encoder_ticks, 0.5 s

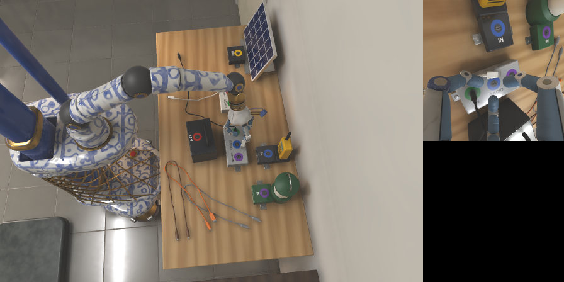R joints 7 48 15 71 139 -62 -23, 667 -85 887, 13 -41 -90, -72 -67 20, 36, tips 0 -26 132, 22 13 133, -23 13 132. Torso joints 475. Base. Camera 519 -564 2034, 2 38 -93, 100 -10 -2
2123,2598,2214,2854,3628,1348,1791,36,0,-26,132,22,13,133,-23,13,132,475,0,0,2048

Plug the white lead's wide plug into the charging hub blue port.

2139,2626,2207,2864,3613,1389,1797,36,0,-26,132,23,13,133,-22,13,132,475,0,0,2048
